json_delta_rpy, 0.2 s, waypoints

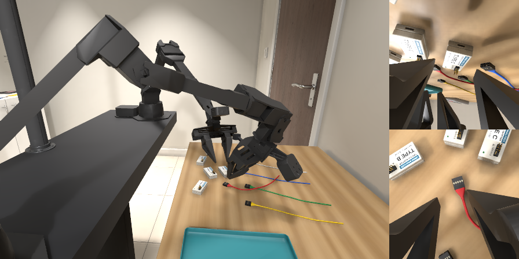R 455 -139 48, -37 26 -89, 58 82 0, 27. L 425 -26 38, 26 -66 -71, 93 36 1, 38. Camera 391 -637 337, -8 95 -32, 100 8 0

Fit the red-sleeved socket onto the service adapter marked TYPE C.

{"right": {"position": {"x": -1.6, "y": 1.3, "z": -6.0}, "rotation": {"roll": 0.0, "pitch": -0.1, "yaw": 0.0}}, "left": {"position": {"x": -1.0, "y": 10.3, "z": -1.1}, "rotation": {"roll": -1.0, "pitch": 0.2, "yaw": -0.8}, "grip": 0.56}}
